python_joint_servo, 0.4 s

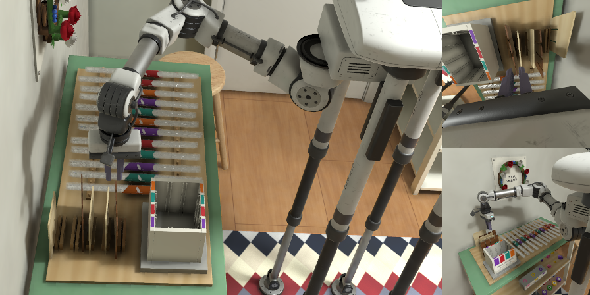R joints 24 107 -91 96 -74 88 -24, 719 218 219, 0 0 -100, 100 9 0, 13. Torso joints 642. Base. Camera 688 1304 1366, -13 -71 -69, -99 6 13
arm.servo_j([0.424, 1.860, -1.580, 1.667, -1.283, 1.540, -0.425])
arm.gripper.move(0.013)
torso.move(0.642)
base.move(0.000, 0.000, 0.000)

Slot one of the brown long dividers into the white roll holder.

arm.servo_j([0.402, 1.856, -1.592, 1.654, -1.292, 1.529, -0.392])
